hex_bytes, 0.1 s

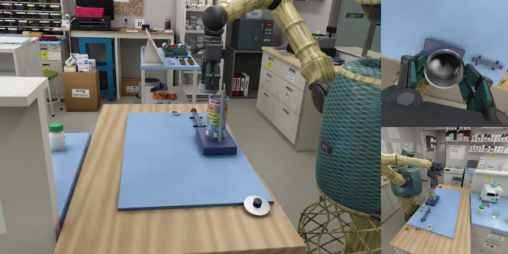R 85 312 1230, -1 100 0, -13 0 99, 75. Base. Camera 581, 2 37 93, 100 -4 0

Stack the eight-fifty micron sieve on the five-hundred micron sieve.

7F28078058008008006AC800800800
